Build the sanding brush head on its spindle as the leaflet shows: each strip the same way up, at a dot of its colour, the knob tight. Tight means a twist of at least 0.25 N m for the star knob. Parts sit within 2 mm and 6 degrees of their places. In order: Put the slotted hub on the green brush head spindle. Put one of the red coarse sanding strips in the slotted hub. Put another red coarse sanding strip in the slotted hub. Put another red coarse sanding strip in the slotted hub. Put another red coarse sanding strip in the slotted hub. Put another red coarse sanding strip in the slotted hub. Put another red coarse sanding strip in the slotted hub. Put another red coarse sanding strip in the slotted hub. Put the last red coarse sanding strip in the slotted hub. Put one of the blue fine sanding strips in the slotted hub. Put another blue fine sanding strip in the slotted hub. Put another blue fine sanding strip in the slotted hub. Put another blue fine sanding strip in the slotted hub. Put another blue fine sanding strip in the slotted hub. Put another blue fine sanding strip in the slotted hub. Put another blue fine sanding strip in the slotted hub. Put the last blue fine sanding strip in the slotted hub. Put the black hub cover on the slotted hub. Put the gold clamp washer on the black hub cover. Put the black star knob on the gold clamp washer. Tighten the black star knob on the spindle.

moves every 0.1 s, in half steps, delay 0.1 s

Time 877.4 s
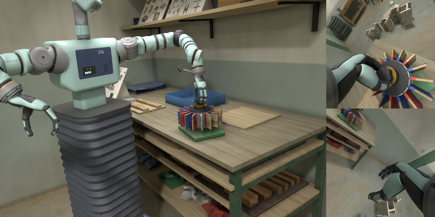C516 R407557412500600500600500503052t513507605i517572605m504572605e324515450 L531576547497597525487474596038t514485605i517435605m504435605e517505626

L496498502500604500500t501475493i500517496m500506499
L494498504500604500500t501472491i499519495m500507498
L494498504500598500500t501470490i499520495
L496498504500574500500m500508498
L498498502502546500500
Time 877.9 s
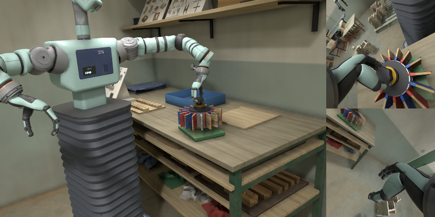C516 R407557412500600500600500503052t513507605i517572605m504572605e324515450 L531576547517597518563475574037t514485604i518435605m503436604e518509622

L498498502502522498500
hold
hold
L498498502502514500500
L498498504500530500500
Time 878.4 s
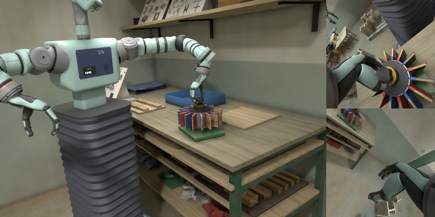C516 R407557412500600500600500503052t513507605i517572605m504572605e324515450 L531576547520597516574475562037t513485604i518435605m503436604e519511619

L498498504500534498500
L498498502502534498500t501474492i500518496m501506499
L498498504502534500500t500481495i500514497m501504499e505498482
L498498504500534498500t501477494i499516497m501505499
L498496504500532498500t502473492i499518496m501507498
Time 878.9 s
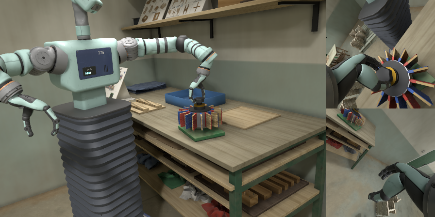C516 R407558412500600500600500503052t513507605i517572605m504572605e323515450 L531576547524597509590475535038t512485604i518435605m503435604e520512616

L500496504500532498500t502470490i499520495m500508498
L500498504500534498500
L498496504500534498500t503466488i499525493m500513497
L498496504500534498500
L500498504500534498500
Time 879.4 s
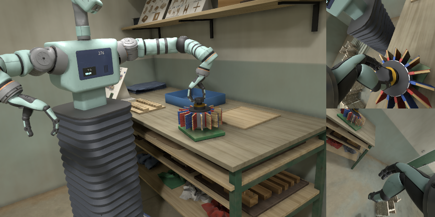C516 R407557412500600500600500503052t513507605i517572605m504572605e323515450 L531576547526597499597474502037t513485604i517435605m502437604e521513612

L500498504502534498500
L500496504502534498500
L500498504500532498500
L500498504500532498500
L502496506500534498500
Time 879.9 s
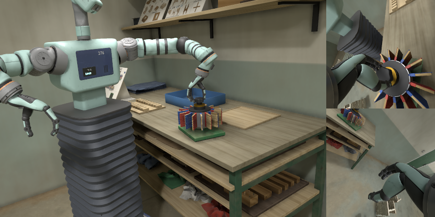C516 R407557412500600500600500503052t513507605i517572605m504572605e323515450 L531576547525597493593474474037t514486604i516436605m502437604e521514610

L502496506500534498500
L502498504500534498500t500465488m502511498
L502498506498534498500
L502496506498534498500
L502498506500532498500
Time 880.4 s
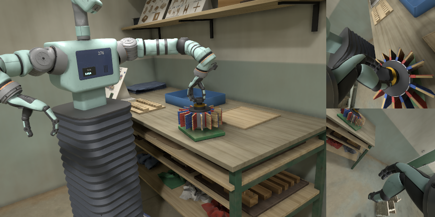C516 R407557412500600500600500503052t513507605i517572605m504572605e323515450 L531576547520597484578474443036t515485605i516435605m503437605e521515607

L502498504500524498500t498466488i501524494
L502498504500516498500
L502498506500514498500t496467489m501510497
L502498506500514498500
L504498506500512498500t495468489i501523494
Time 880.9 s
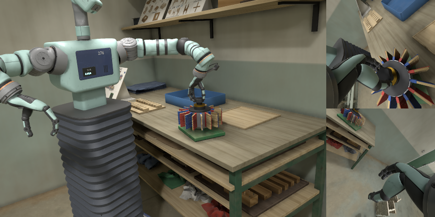C516 R407557412500600501600500503052t513507605i517572605m504572605e323515450 L531576547518597482569475432036t516485605i517436605m502438605e521515606

L504498506498512498500
L502498504498514498500t494469489i501522494m502509497
L502498504500512498500
L502498504500512498500t493469490i499521495
L500498504500500500500
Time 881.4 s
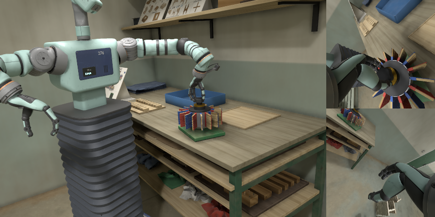C516 R407557412500600500600500503052t513507605i517572605m504572605e323515450 L531576547515597480562475425036t516485605i519436605m502438605e521515606

hold
hold
hold
hold
Lt497475493i500516496m501507498
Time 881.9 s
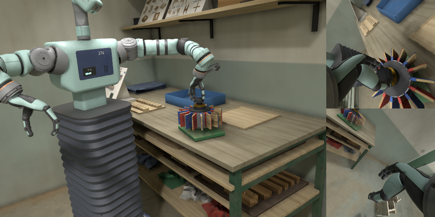C516 R407557412500600500600500503052t513507605i517572605m504572605e323515450 L531576547515597480563475427036t514486605i518436605m502437605e521515606

Lt497490498i500506499m501503499
Lt500501500i500499500m500499500
L500498502t500501500i500499500m500499500
Lt500501500i500498500m500498500
Lt499501500i500498500m500498500
Lt499505500i500495500m500495500
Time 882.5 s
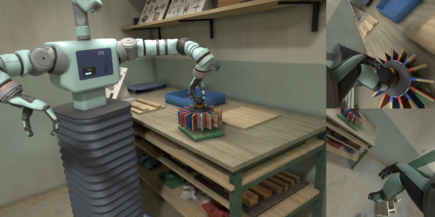C516 R407557412500600500600500503052t513507605i517572605m504572605e323515450 L531576547515597480563475426041t515488605i518434605m502435605e521515606

Lt498509499i500492500m501491500
Lt499506500i500494500m501493500
Lt499502500i500498500m501497500
hold
hold
L500498502500496498500t499498500i499501500
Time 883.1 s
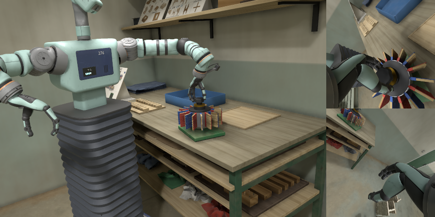C516 R407557412500600500600500503052t513507605i517572605m504572605e323515450 L531576547516597480562475426054t513495605i518427605m503428605e521515606

L500500504500490498500t500493500i499505500m500502500
L498498504500480498500t500497500i500502500m500501500
L498498502500464500500t500492500i500505500m500503500
L496498500500436500500t500502500i500498500m501500500
L496498500498416500500i500498500
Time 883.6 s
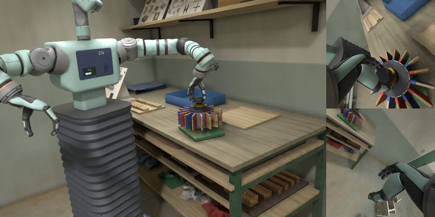C516 R407557412500600500600500503052t513507605i517572605m504572605e323515450 L531576548520597483574474437047t513490605i518431605m503429605e521515607

L498496500498430500500m500499500
L498496500500456500500
L498498502500478500500
hold
hold
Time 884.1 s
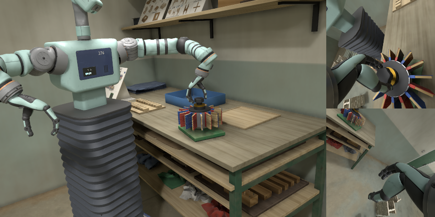C516 R407557412500600500600500503052t513507605i517572605m504572605e323515450 L531576547526596496595474484050t513492605i518429605m503429605e521514610

Lt500497500i500503500m500503500
L500498502500504500500t500492500i500508500m500508500
L500498502500508500500t500488500i500512500m500512500
L498496502498508500500t500496500i500502500m500501500
Lt500487498i500507499m500502499
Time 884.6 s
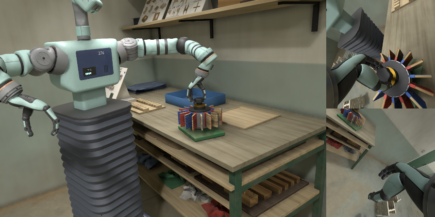C516 R407557412500600500600500503052t513507605i517572605m504572605e323515450 L531576547526597495594474480040t513487605i518435606m503435606e521514610

L500498502500502500500t501474493i499515497m500506498
Lt502467489i499521495m500510497
Lt502469490
L498498502500502498500t503467488i499524493m501513496
L498498502500514498500m501513497
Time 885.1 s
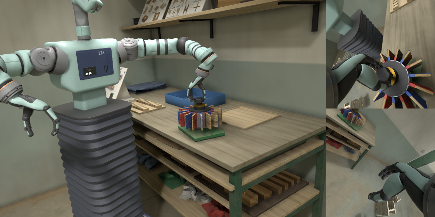C516 R407557412500600500600500503052t513507605i517572605m504572605e323515450 L531576547525597494594474479037t513485605i518435605m503435605e521514610

L498498504500526498500
L500496504500532498500t501467488i500523494
L500496504500532500500
L500498506500532500500
L502498506500532498500t495467488m502510497
